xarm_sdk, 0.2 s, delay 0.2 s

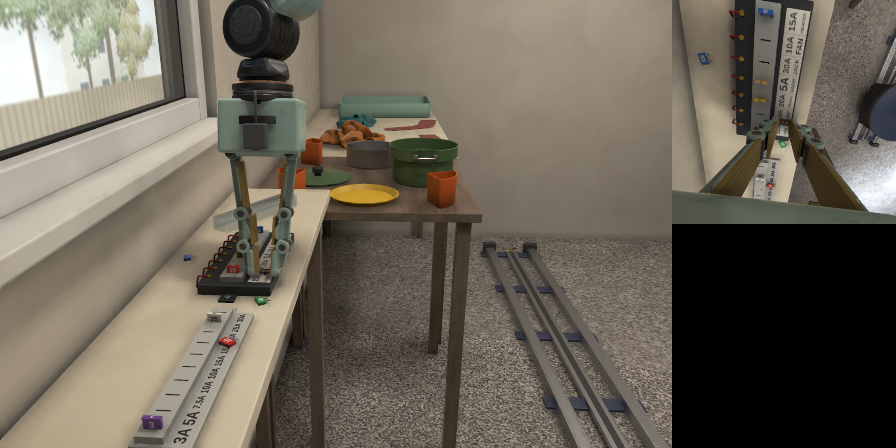R 902 -94 44, 1 17 -99, -100 1 -1, 26. Camera 734 696 376, 7 -94 -33, -100 -7 -1
arm.set_servo_cartesian([901.9, -93.9, 43.8, -179.7, 9.8, -90.6])
arm.set_gripper_position(127)

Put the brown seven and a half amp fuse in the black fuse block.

arm.set_servo_cartesian([901.1, -105.6, 60.2, -180.4, 2.7, -90.7])
arm.set_gripper_position(132)
